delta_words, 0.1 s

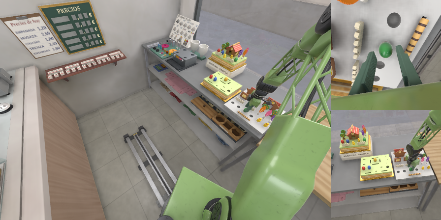R 621 732 582, 0 100 0, -41 0 -91, 39. Camera 760, 0 79 62, 100 0 0

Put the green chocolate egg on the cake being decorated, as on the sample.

R down 21
